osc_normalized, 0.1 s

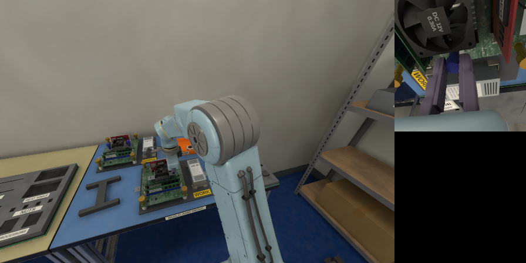R 494 138 61, 0 0 -100, 100 0 0, 15. Camera 24 159 528, 82 -23 -53, -28 -96 0

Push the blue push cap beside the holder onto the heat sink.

[0.000, 0.000, 0.025, 0.000, 0.000, 0.000, 1.00]
